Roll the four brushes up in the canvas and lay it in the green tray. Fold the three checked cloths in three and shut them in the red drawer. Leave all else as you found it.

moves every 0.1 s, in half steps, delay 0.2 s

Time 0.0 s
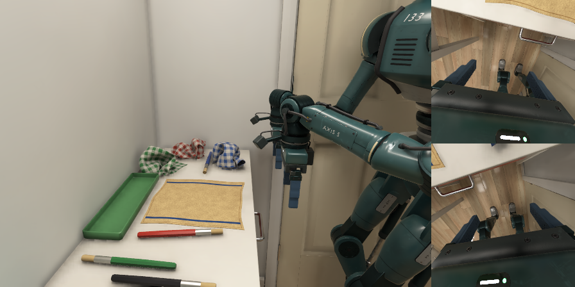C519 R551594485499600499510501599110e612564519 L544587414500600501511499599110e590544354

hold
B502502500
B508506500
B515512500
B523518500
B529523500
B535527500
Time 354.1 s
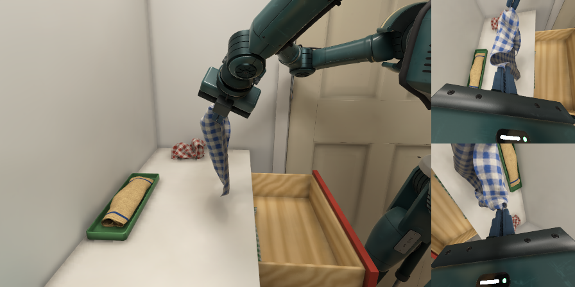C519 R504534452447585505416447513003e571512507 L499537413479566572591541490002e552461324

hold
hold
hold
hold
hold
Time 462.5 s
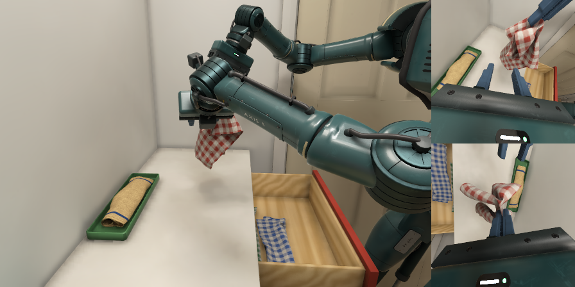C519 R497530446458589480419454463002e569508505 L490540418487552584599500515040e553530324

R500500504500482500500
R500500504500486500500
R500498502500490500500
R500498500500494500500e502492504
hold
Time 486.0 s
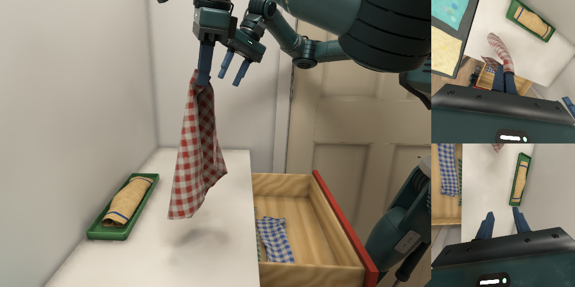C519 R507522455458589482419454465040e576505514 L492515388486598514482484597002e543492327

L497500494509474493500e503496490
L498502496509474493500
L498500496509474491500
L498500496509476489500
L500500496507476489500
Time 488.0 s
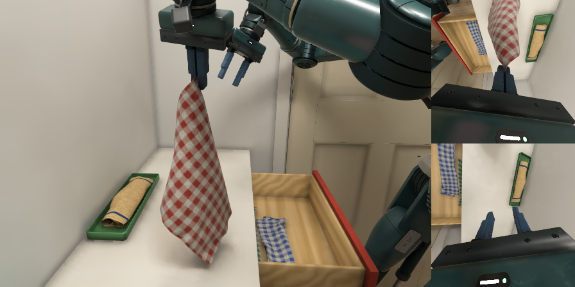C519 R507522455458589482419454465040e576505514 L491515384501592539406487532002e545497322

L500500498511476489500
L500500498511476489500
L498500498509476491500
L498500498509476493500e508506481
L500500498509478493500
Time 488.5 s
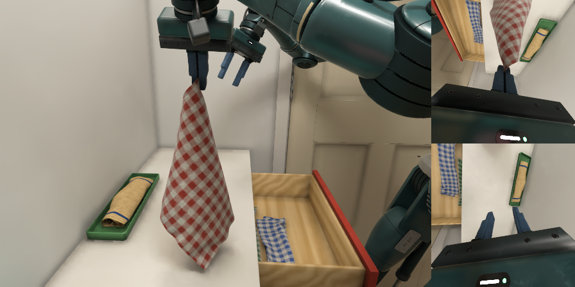C519 R507522455458589482419454465040e576505514 L491515383499588548401495509002e546501318

L500500498509484493500
L500500498507490495500
L500500500
hold
hold
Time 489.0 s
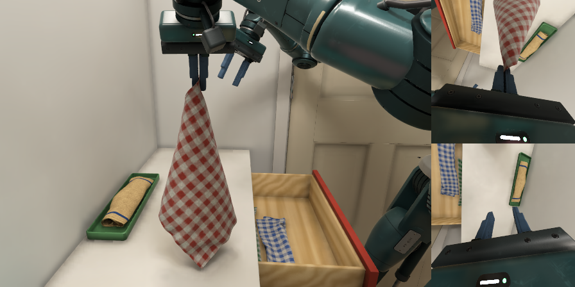C519 R507522455458589482419454465040e576505514 L491515383497584554400500493002e548503314

hold
hold
hold
hold
hold
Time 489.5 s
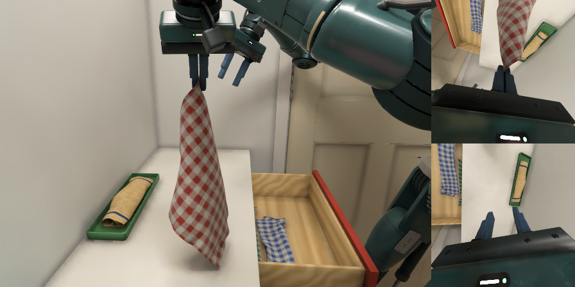C519 R507522455458589482419454465040e576505514 L491515383497584553400500493002e548503314

hold
hold
hold
hold
hold
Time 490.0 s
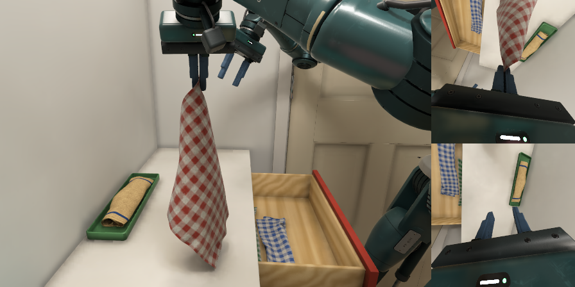C519 R507522455458589482419454465040e576505514 L491515383497584553400500494002e548503314

hold
hold
hold
hold
hold
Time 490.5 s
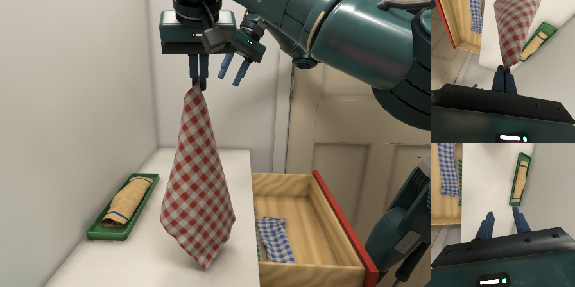C519 R507522455458589482419454465040e576505514 L491515383497584553400500494002e548503314

hold
hold
hold
hold
hold
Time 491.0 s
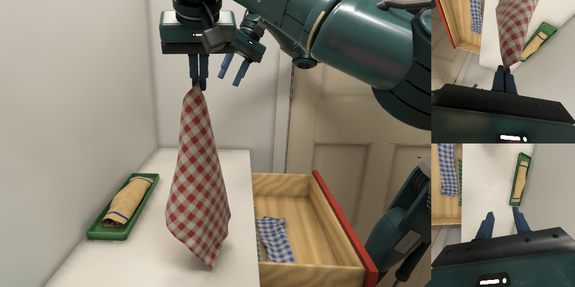C519 R507522455458589482419454465040e576505514 L491515383497584553400500494002e548503314

hold
hold
hold
hold
hold
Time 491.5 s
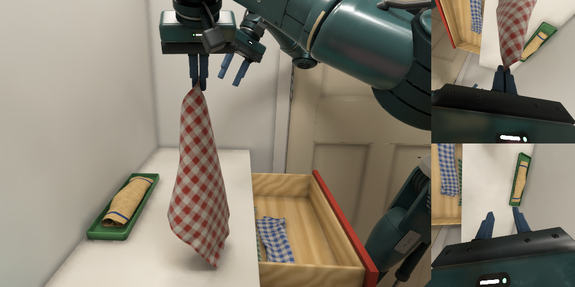C519 R507522455458589482419454465040e576505514 L491515383497584553400500494002e548503314

hold
hold
hold
hold
hold
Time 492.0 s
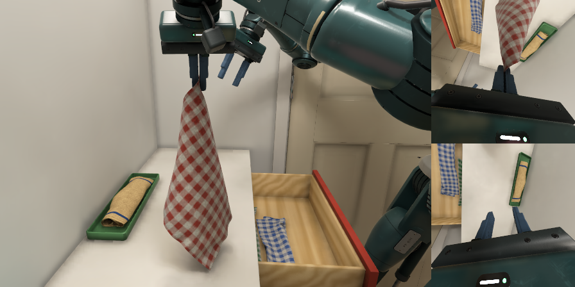C519 R507522455458589482419454465040e576505514 L491515383497584553400500494002e548503314

hold
hold
hold
hold
hold
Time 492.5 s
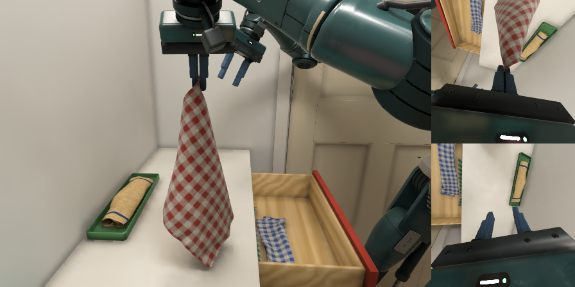C519 R507522455458589482419454465040e576505514 L491515383497584553400500494002e548503314

hold
hold
hold
hold
hold
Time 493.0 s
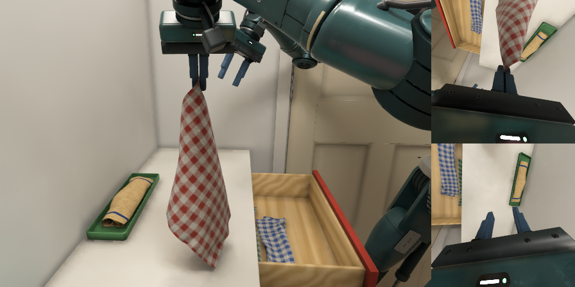C519 R507522455458589482419454465040e576505514 L491515383497584553400500494002e548503314

hold
R497504492496504500496
R494508483492508501500
R489512473486512501500
R483516464480514498500
R480522460476516496500
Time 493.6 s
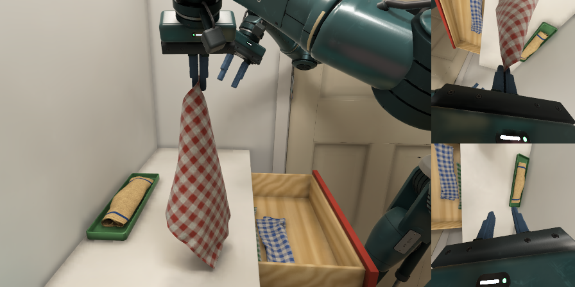C519 R506523452457588480417452470036e575506514 L491515383497584553400500494002e548503314

R480524458474516498500
R480524456474514498500
R482524454472510495500
R482526454471506493500
R482526456471506493500
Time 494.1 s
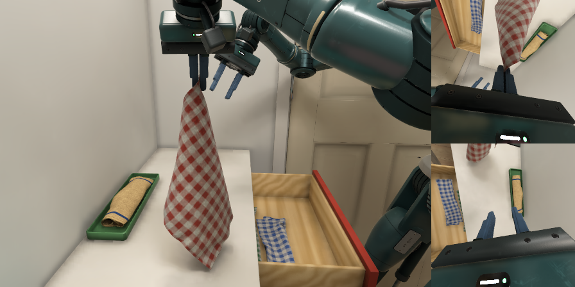C519 R500529441456583465413451494036e573513509 L491515383497584553400500494002e548503314

R482526458471508493500
R482526458471506493500
R484526456473504491500
R484524456473502489500
R486524458473500485500
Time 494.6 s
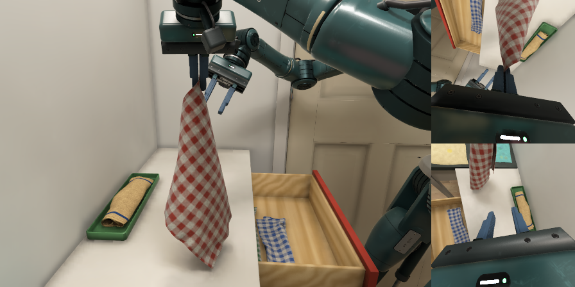C519 R495536428459573446410459512036e572522503 L491515383497584553400500494002e548503314

R486524460475500484500
R488524459475498484500
R488522459473498483500
R488524459473498483500
R488522461475500484500
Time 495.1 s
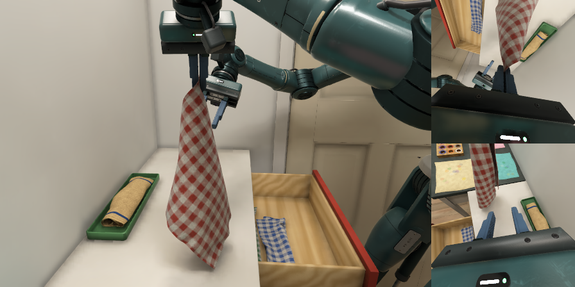C519 R491543417470563428405477520036e570529494 L491515383497584553400500494002e548503314

R488520463477500484500
R489518467479498486500
R491514473483498488500
R494510481489500493500
hold
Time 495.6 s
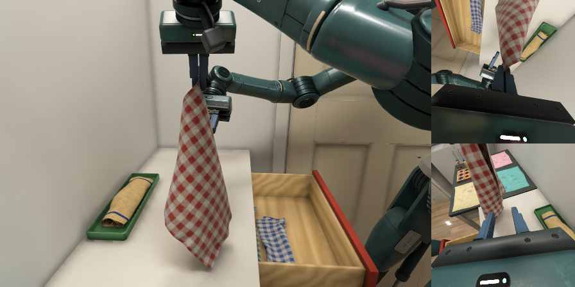C519 R488548407480549416402496521036e567533483 L491515383497584553400500493002e548503314

R500502498
R500500500500500500500
hold
hold
hold
hold
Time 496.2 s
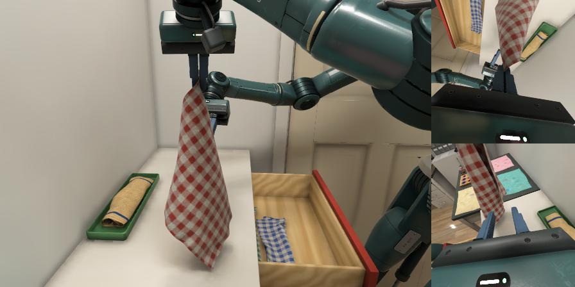C519 R487549405480547414402499522036e567534480 L491515383497584553400500494002e548503314

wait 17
R500502496498500500492
R499504492496498502500
R497506486492498503494
R496508482490498501500
R496510478490496501500
R494510475488496503500
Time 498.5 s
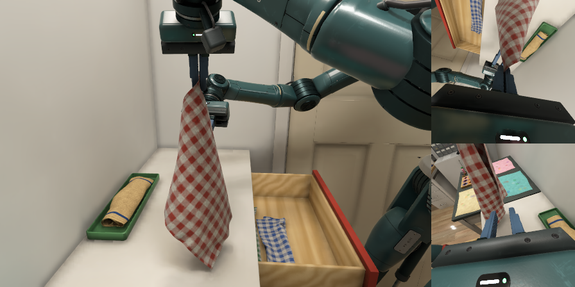C519 R487550403481543412402499521026e567535478 L491515383497584553400500494002e548503314

R494512475490498501500
R496510476492498501500
R497510474
R497510474
R494508475
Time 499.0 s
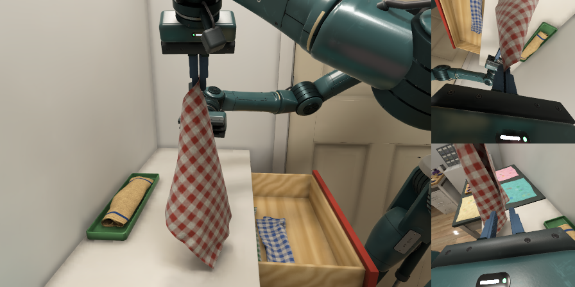C519 R486553397483534408402499518026e566537471 L491515383497584553400500494002e548503314

R494510475
R496510478
R498508480
R498506484
R497502488
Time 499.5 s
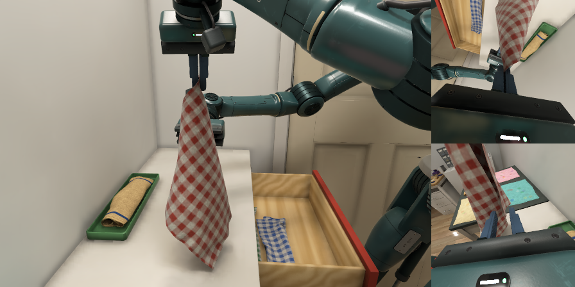C519 R484555390483534407402499518026e565536464 L491515383497584553400500494002e548503314

hold
hold
hold
R500502500
hold
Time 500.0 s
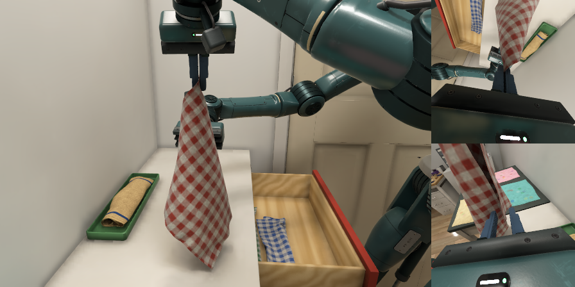C519 R484556387483534408402499518026e564535462 L491515383497584553400500494002e548503314

hold
hold
hold
hold
hold
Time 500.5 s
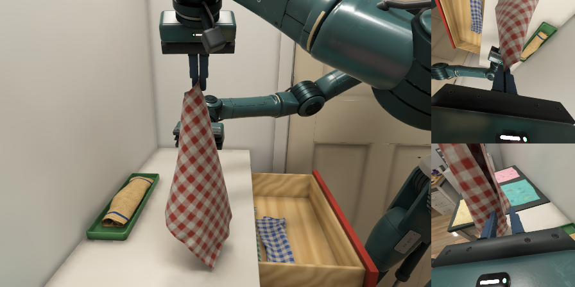C519 R484556387483534408402499518026e564535462 L491515383497584553400500494002e548503314

R498500500
hold
R496500496
R497502494
R497502494
R496502496
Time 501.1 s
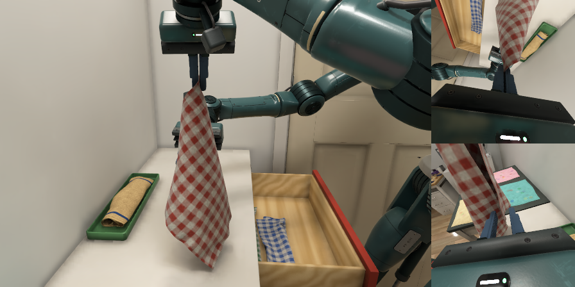C519 R483556387483534408402499518026e564534461 L491515383497584553400500494002e548503314

R496502496
hold
hold
R498500500
hold
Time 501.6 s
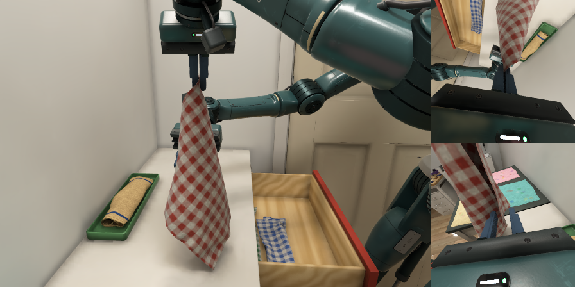C519 R482557386483534407402499518026e563533459 L491515383497584553400500494002e548503314

hold
hold
hold
R500500500500500500492
hold
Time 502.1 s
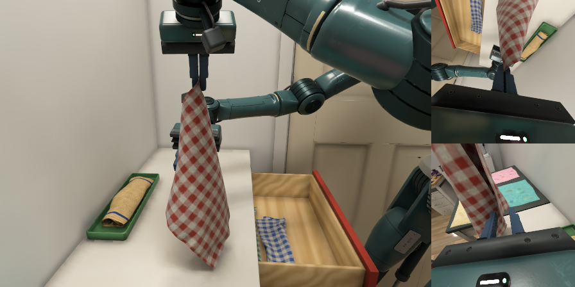C519 R482557386483534408402499518026e563533459 L491515383497584553400500494002e548503314

R500500500500500500492
hold
R500500500500500500495
hold
R500500500500500500497
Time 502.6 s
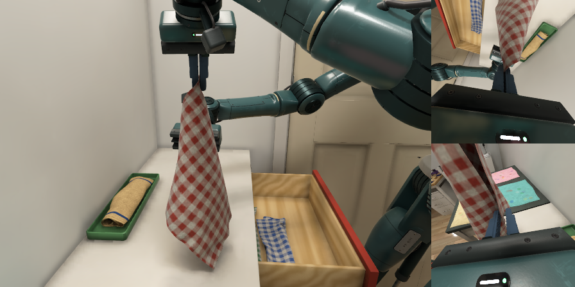C519 R482557386483534408402499518009e563533459 L491515383497584553400500494002e548503314

hold
hold
hold
R500500500500500500497
hold
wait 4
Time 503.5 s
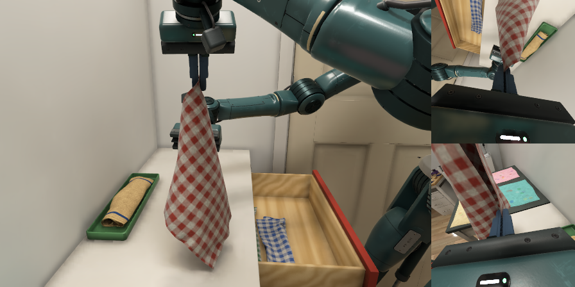C519 R482557386483534408402499518002e563533459 L491515383497584553400500494002e548503314

hold
R500498504502500500500 L500500500498504502500
R499498508 L500498500496510504500
R501496514502500500500e500498518 L500498502493516507500
R502496516504500500500 L500500502493520509500
R502494518506500499500 L500500500491524511500
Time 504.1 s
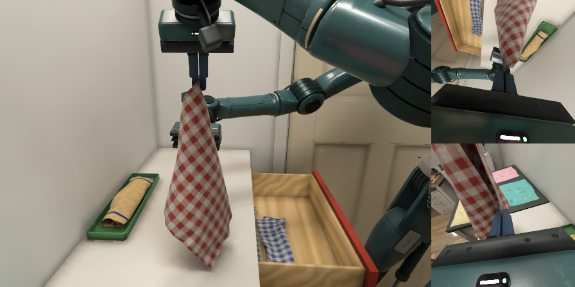C519 R482557387483535408402499518002e563533460 L491515383498586552400498499002e547502315

R502496518506500499500 L500500500491526511500
R502494518506500499500 L500498500491526511500
R502496518506500499500 L500498500491528511500
R502494518506500499500 L500498500491528511500
R502494516504500498500 L500500500491526511500
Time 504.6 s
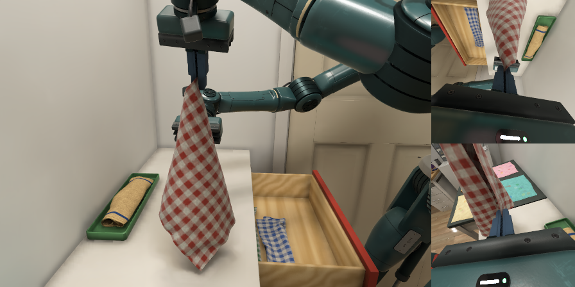C519 R483555392483540410402499518002e563532465 L491515383500589545403489523002e546500318

R502494518504500498500 L500500502491526511500
R502494518506500499500 L500500502491526511500
R502494518506500499500 L500500500491526511500
R504494518506500499500 L500500500491528511500
R504492518508500501500 L502500502491528511500
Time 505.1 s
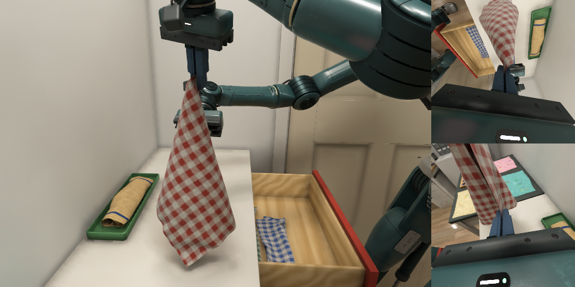C519 R484554397483545412402499518002e563532470 L491515383501593537414482548002e545497321

R504494518508500503500 L502500502491526511500
R504494518508500503500 L502500500493526511500
R504492518508502501500 L502500500493528511500
R504490518508502503500 L502502500493528511500
R504492518508500503500 L502502502493528511500
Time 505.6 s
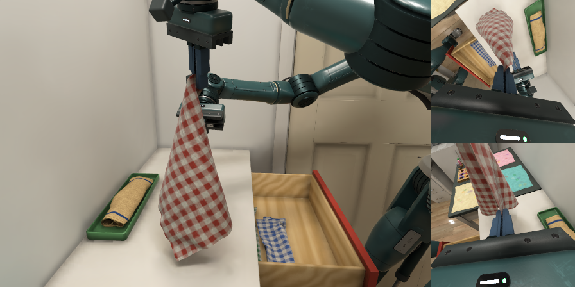C519 R485552402483551416402497518002e564531475 L491515384499596529432478570002e544496323

R504494518508500503500 L502502502493526511500
R506492519510500503500 L502502502491526511500
R506492519510502503500 L502500500491526511500e500490498
R504492518508502501500 L502500500493528511500
R504492518508502501500 L502500500493528511500
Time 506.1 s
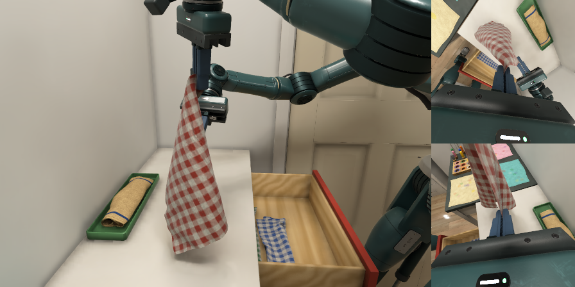C519 R486550407480558421402493519002e564530480 L492515384495597522455478586002e544495324

R506492519508500503500 L500504502493526509500
R506492519508500503500 L500502502493526511500
R506492519510500503500 L502502502493528511500
R506490517510502503500 L502502502491528509500
R506490517510502505500 L502502502491528509500
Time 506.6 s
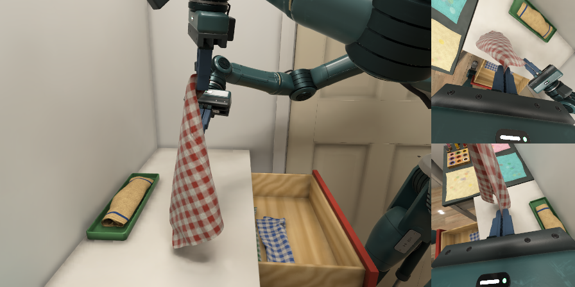C519 R488548412478563426402490519002e565528485 L492516385489598518481481596002e544494323

R506490519510502505500e502488524 L504504502491528509500
R508490517512502505500 L502506502491526507500
R508490517512502505500 L502504502491526507500
R506490517512502505500 L502504502491528507500e502490496
R508490517510502505500 L502504502491528507500
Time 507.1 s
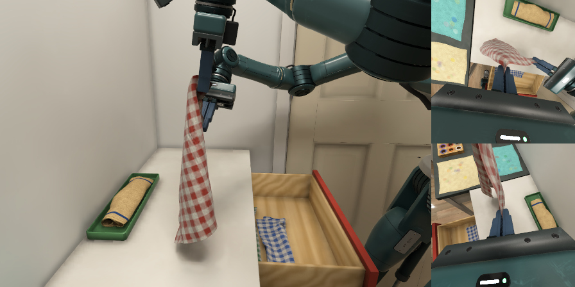C519 R490545417474569433403483520002e566525491 L493517385485598513508488599002e544494324

R508490517510502505500 L502504504491528509500
R508492517512502505500 L502506504491528509500
R506490517512502505500 L502506502491528507500
R508490517510502505500 L502504502491528507500
R508490517510502505500 L502504504491528507500
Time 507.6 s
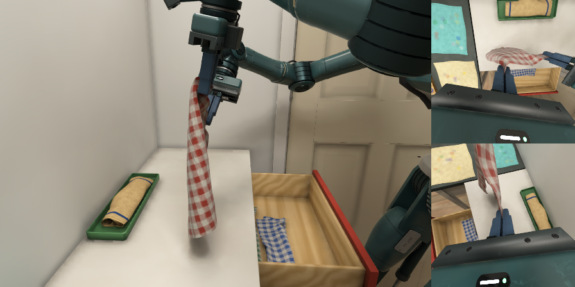C519 R492542421469575441405477520002e567522495 L493518386480598509535499594002e544493323

R508490517512502505500 L504506504491528509500
R508490517512504505500 L502506504491528509500
R509490515514504503500 L502508504489528507500
R506490517514504503500 L503508506489528507500
R506492517514504503500 L503508506489528507500
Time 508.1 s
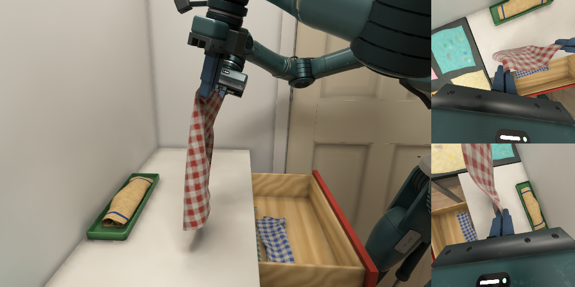C519 R495540426464579450407470520002e569520499 L494520387475597507559510580002e544493322

R508492517516504504500 L504510504489526507500
R508490517516504504500 L504510504491526507500
R508492517516504504500 L501510506491528507500
R508492517516504504500 L501510506489528507500
R506490517516504504500 L503510506489528507500
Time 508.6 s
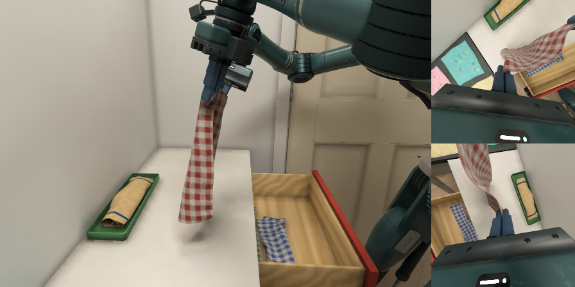C519 R497537431460584463408464519002e568516501 L495522388469595505576522561002e544494322

R509492515514504503500 L503512506489526507500
R509492515516504504500 L504512504489526509500
R509490515516504502500 L503510506489528509500
R507490515516504502500 L501510506489528507500
R507490513518504502500 L502510504489526507500
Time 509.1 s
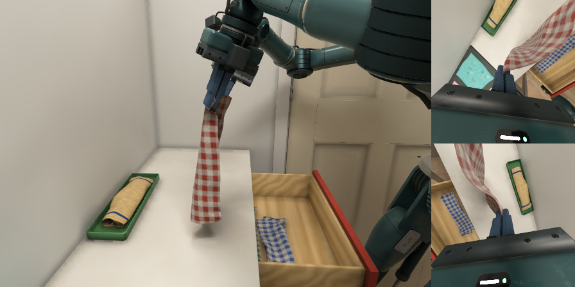C519 R499535435456587478410459516002e568512502 L496526390463593503587533536002e545494321

R507492513518504502500 L504512504489526507500
R509492513518504502500 L503512506487528509500e500496496
R509492513518504502500 L503510506487526509500e503494492
R507490513518504502500 L503508506489524507500
R505490511516504502500 L504510504491524507500
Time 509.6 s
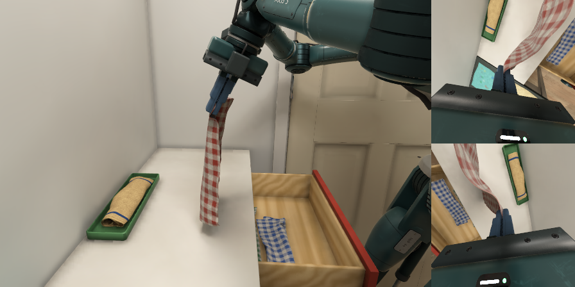C519 R501533439454589494412455513002e566508501 L496529392457590503590543509002e545495320

R505494507512502501500 L504510502491518505500
R504496504508502501500 L502506502496512504500
L500502502498506502500
L500500500
hold
